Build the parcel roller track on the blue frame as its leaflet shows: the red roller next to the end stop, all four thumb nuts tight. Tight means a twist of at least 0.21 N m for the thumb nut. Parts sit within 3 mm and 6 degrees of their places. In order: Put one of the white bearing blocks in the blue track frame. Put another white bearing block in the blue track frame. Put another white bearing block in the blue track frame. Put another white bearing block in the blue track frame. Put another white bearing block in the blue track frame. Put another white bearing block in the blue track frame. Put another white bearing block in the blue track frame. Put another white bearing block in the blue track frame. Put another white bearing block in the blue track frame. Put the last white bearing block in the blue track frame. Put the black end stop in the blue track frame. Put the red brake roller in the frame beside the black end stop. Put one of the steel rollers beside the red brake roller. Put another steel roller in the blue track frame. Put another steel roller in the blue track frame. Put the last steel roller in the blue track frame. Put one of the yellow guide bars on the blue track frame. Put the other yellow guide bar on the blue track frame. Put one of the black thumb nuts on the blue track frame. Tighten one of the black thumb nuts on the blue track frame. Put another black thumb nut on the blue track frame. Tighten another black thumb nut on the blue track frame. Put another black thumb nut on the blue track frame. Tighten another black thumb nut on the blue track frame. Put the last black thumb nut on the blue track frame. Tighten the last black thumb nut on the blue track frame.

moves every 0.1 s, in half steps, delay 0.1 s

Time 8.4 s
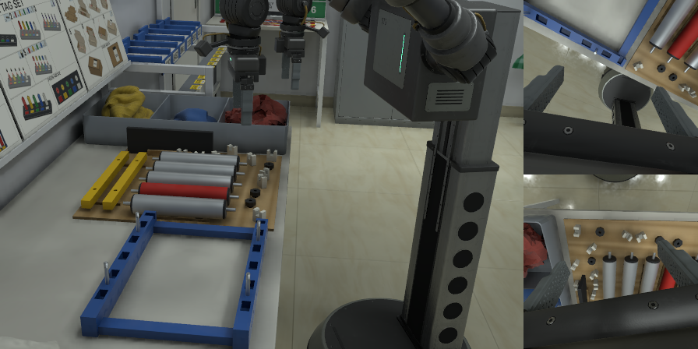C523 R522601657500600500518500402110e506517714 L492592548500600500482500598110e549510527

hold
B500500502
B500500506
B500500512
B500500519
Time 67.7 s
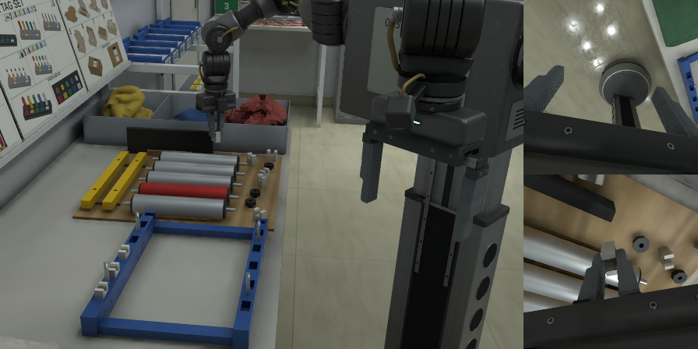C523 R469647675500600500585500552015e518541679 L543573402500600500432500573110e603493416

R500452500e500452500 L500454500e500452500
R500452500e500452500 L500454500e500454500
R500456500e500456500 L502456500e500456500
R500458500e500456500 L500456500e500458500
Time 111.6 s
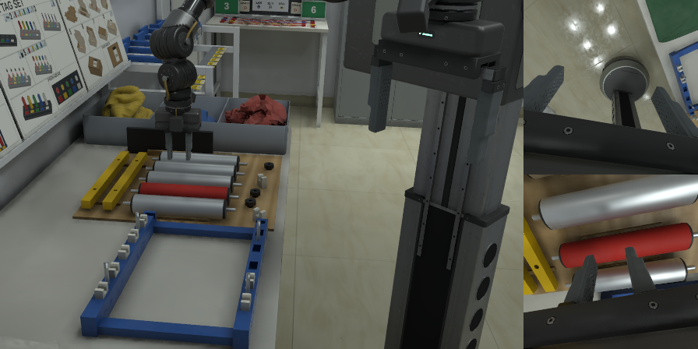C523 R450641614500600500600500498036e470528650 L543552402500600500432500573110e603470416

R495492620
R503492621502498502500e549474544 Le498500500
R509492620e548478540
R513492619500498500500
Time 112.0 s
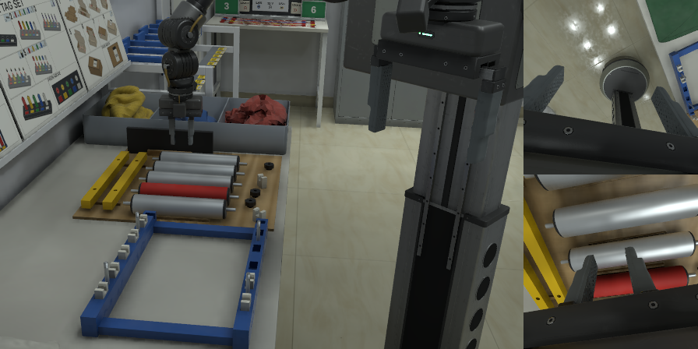C523 R449640638500600500600500500036e480522659 L543552402500600500432500573110e603470416

R516492623500498500500
R518492623500498500500
R517492619500498500500
R517492621500498500500
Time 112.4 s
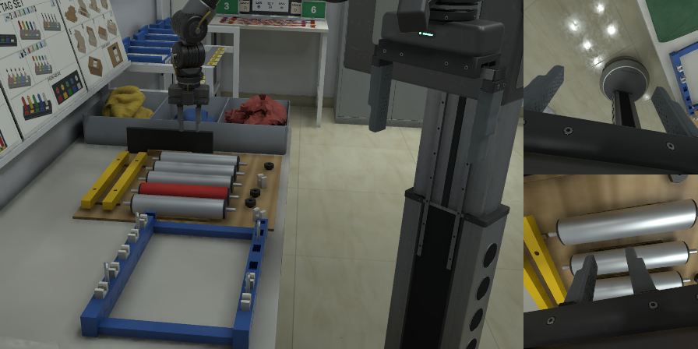C523 R452639662500600500600500501036e487518665 L543552402500600500432500573110e603470416

R517492621e518498512
R516494611500498500500
R514500597
R512514573
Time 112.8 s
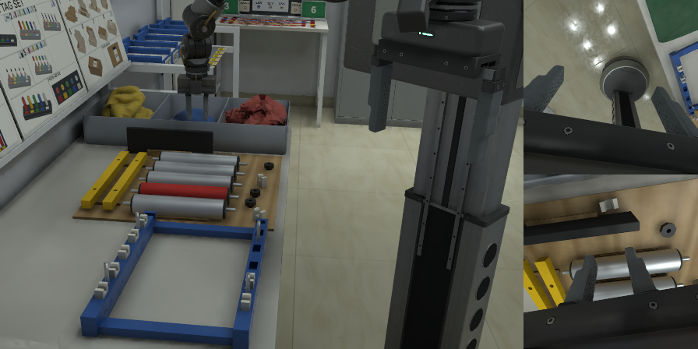C523 R455637685500600499600500503036e491517667 L543552402500600500432500573110e603470416

R507534548
R498540529502498502500e464534475
R496536513e447528465
R501532504e448526461
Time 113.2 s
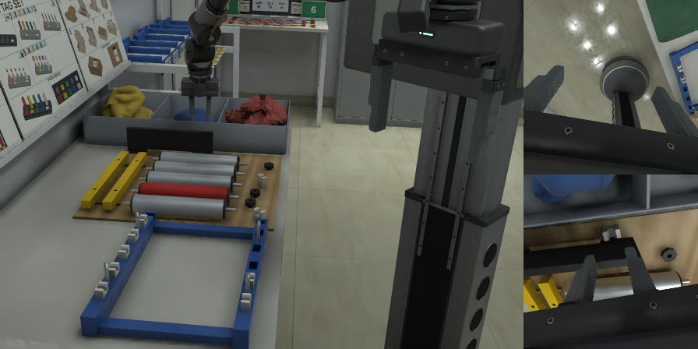C523 R456644694500600500600500504036e484523663 L543552402500600500432500573110e603470416

R506532497
R504530497
R502530500
R500530500
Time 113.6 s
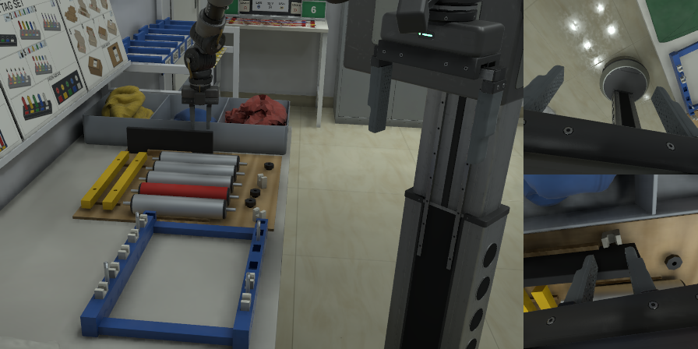C523 R456649694500600500600500504036e478528658 L543552402500600500432500573110e603470416

R500536500
R500540498
R502532498e501542492
R500516500e506516501
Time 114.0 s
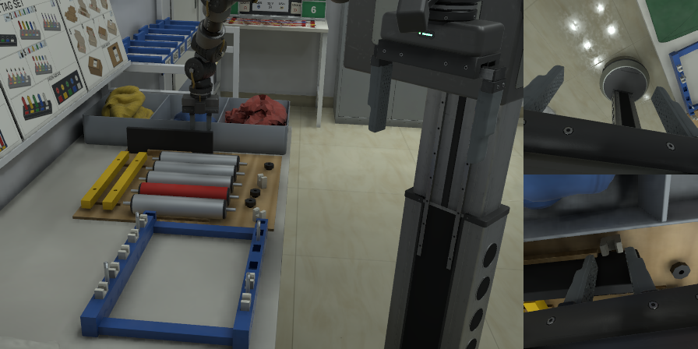C523 R456657694500600500600500504036e475539653 L543552402500600500432500573110e603470416

hold
R500500502500500500500
hold
hold
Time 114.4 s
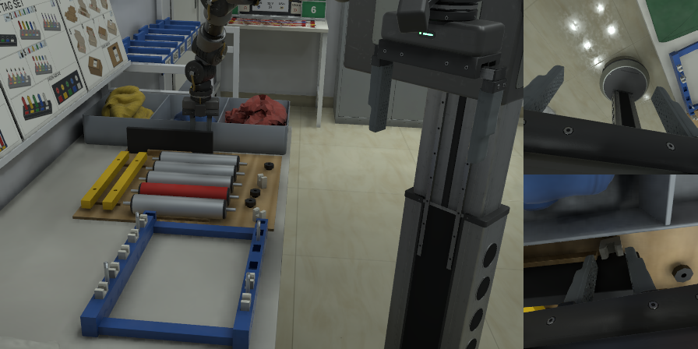C523 R457658694500600500600500503036e476541653 L543552402500600500432500573110e603470416

hold
R500514500500498500510
R502528500
R504538499
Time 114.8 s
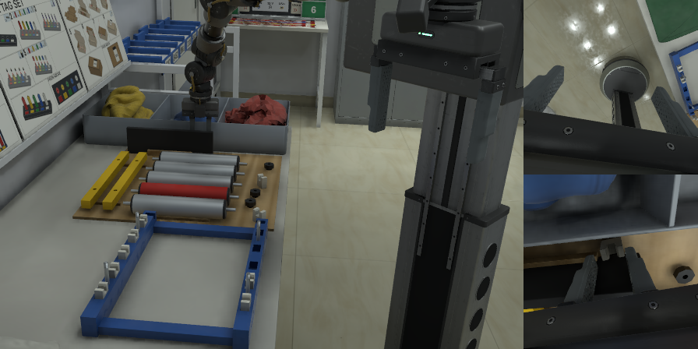C523 R457660694500600500600500504042e476545652 L543552402500600500432500573110e603470416

R502534500e516536502
R500520500
R500506500
R500500500
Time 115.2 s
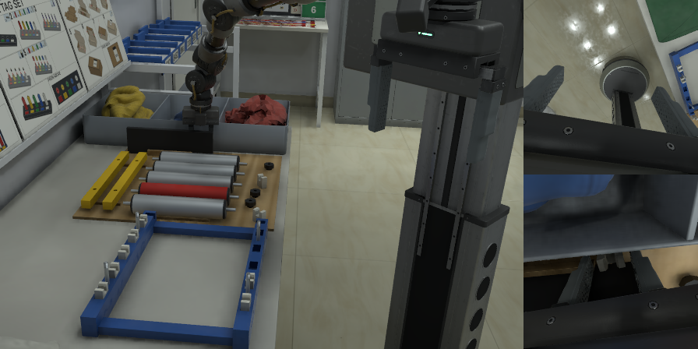C523 R457665694500600500600500504046e478550653 L543552402500600500432500573110e603470416

hold
hold
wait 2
R500500500500500500460
R500498500500500500460
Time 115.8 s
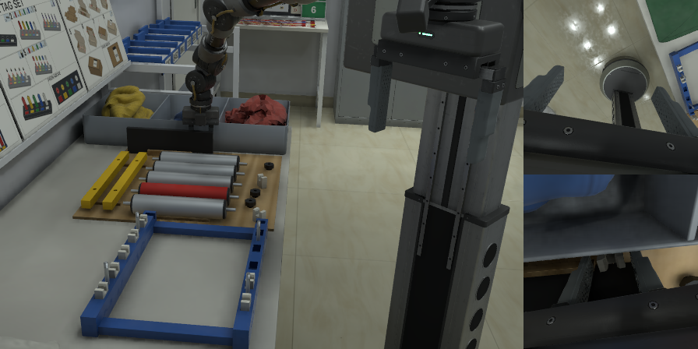C523 R457665694500600500600500504046e478550653 L543552402500600500432500573110e603470416

R502498500500500500460
R502498500500500500462
R500500500
hold
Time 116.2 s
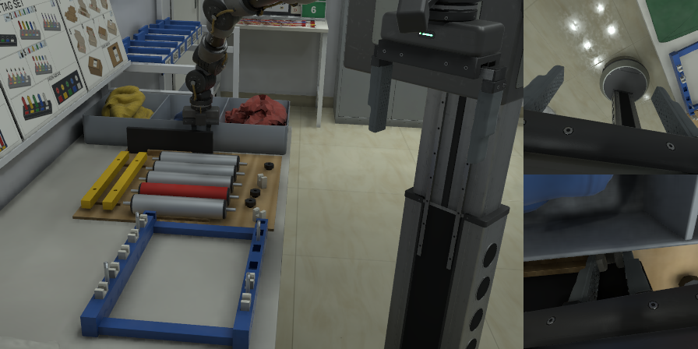C523 R457665694500600500600500504029e478550653 L543552402500600500432500573110e603470416

R500486500
R500460500
R498426502
R500400500
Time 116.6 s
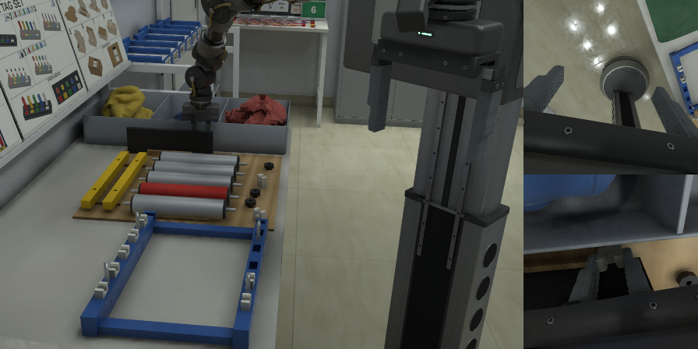C523 R456660694500600500600500504029e477546653 L543552402500600500432500573110e603470416

R502386498e515362534 Le502500500
R503388493
R499406482500496498500
R494436460500490500500
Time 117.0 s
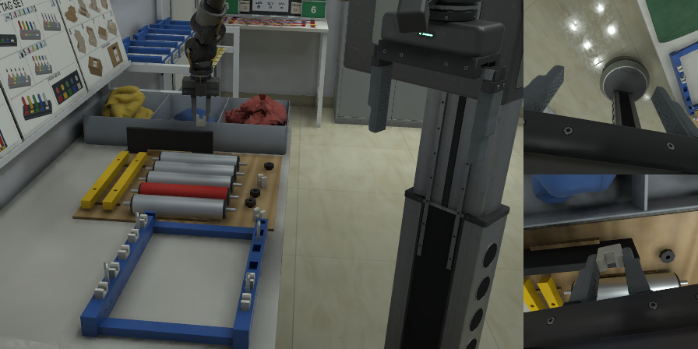C523 R457639694500600500600500504029e479521659 L543552402500600500432500573110e603470416

R490470433500482500500
R487496407500476498500
R484510389500472498500
R483516381500470500500
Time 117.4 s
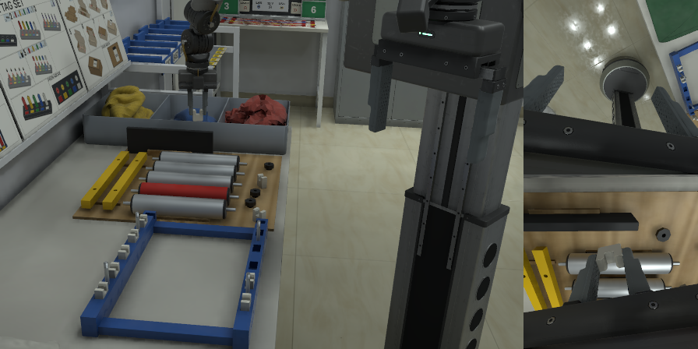C523 R455634679500600500599500517029e481509659 L543552402500600500432500573110e603470416

R485516381500468500500
R485516381498470500500
R487516379498470500500
R491516378498470500500
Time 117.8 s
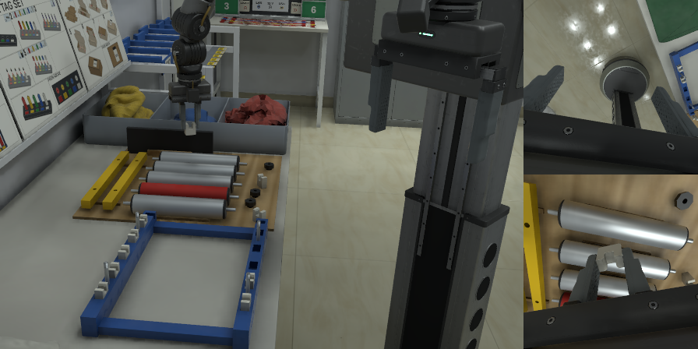C523 R452637656500600500593500537029e479509658 L543552402500600500432500573110e603470416

R497516377500470500500
R505516378500472500500
R511516377500474500500
R517514378500474500500
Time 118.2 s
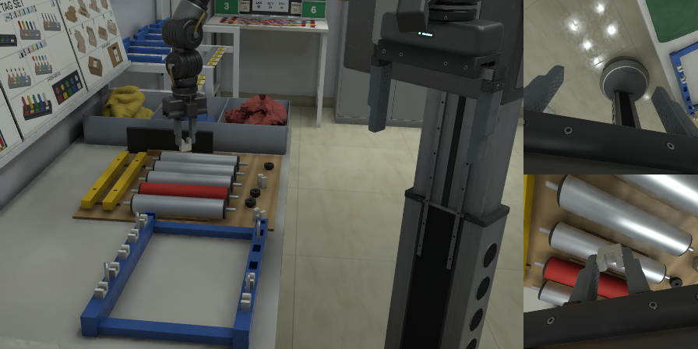C523 R452640632500600500583500555029e476516656 L543552402500600500432500573110e603470416

R523514380500474498500
R527514381500474500500
R532514384500476500500
R536514382500474500500
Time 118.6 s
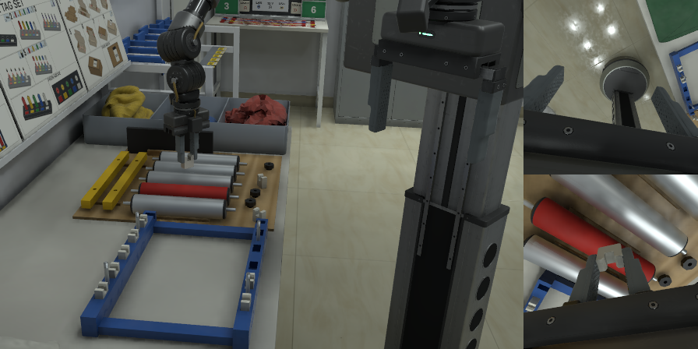C523 R456643608500600500572500569029e472529651 L543552402500600500432500573110e603470416

R538514383500472500500
R542514383500472500500e468582430
R544514387500474500500e466574420
R546512386500474500500
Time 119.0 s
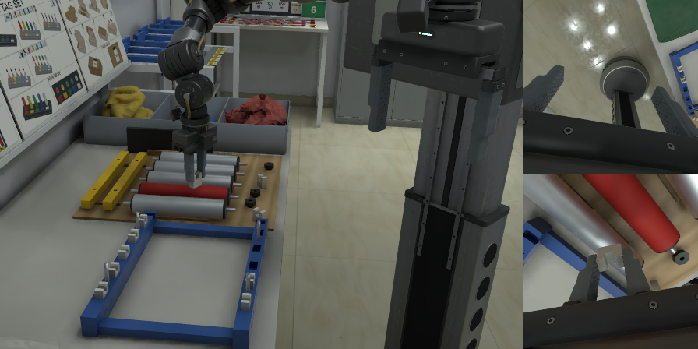C523 R464646585500600500558500581029e466545641 L543552402500600500432500573110e603470416

R549512390502474500500
R551512390500476500500e472560387
R553512389500476500500e466540374
R555512389500476500500e464522364
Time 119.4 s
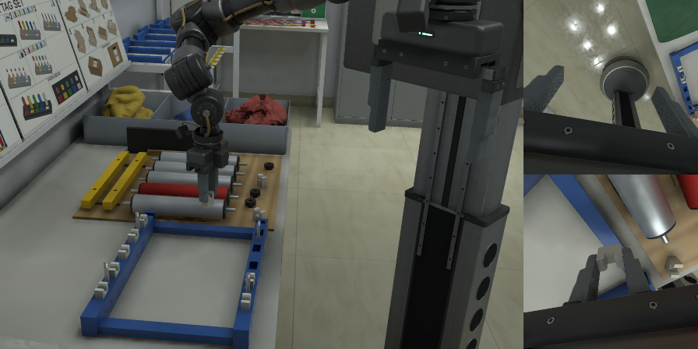C523 R474648563500600500544500590029e460559622 L543552402500600500432500573110e603470416

R557512391500476500500e469510355
R557512393500478500500e478500348
R559510393500478500500e488492342
R559510393500478500500e497484341
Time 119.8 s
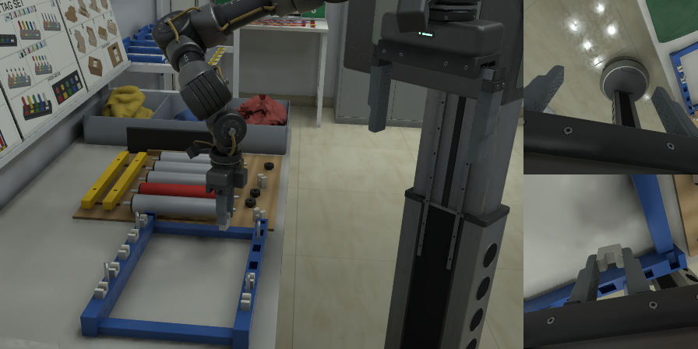C523 R486651539500600500527500596029e454561586 L543552402500600500432500573110e603470416

R556510397500478500500e511486351
R553510402500480500500e524500371
R545508417500482498500
R535506436500486498500
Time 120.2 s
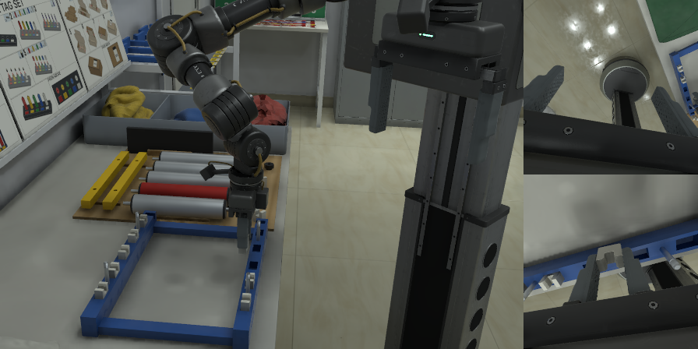C523 R496653522500600500514500599029e456560564 L543552402500600500432500573110e603470416

R521504461500492500500
R510502482
R503500495
hold
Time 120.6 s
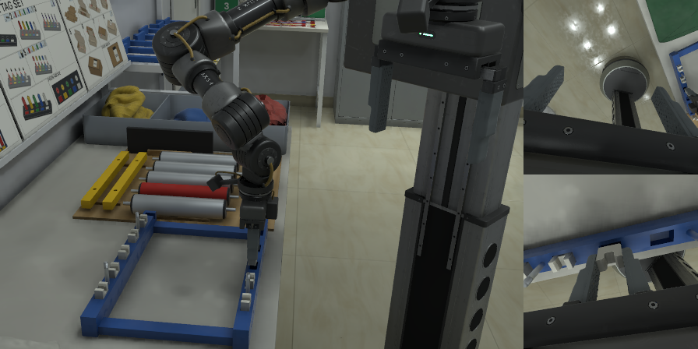C523 R500654514500600500509500600029e460561554 L543552402500600500432500573110e603470416

hold
R500500500
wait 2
R502506500
R502512502
R502514502
